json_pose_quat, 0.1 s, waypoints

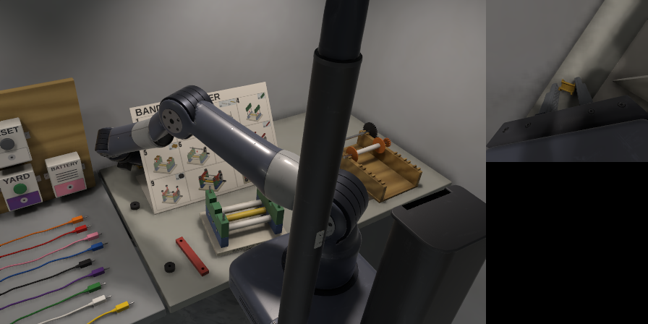R 730 210 17, 50 -42 -76, -65 -76 0, 33. Base. Camera -409 462 851, 71 -39 -59, -46 -89 4
{"arm": {"position": [0.730, 0.210, 0.017], "rotation": [0.120, 0.878, -0.328, 0.327], "gripper": 0.033}, "base": [0.000, 0.000, 0.000]}

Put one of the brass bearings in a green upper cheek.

{"arm": {"position": [0.723, 0.216, 0.030], "rotation": [0.124, 0.876, -0.330, 0.328], "gripper": 0.000}}
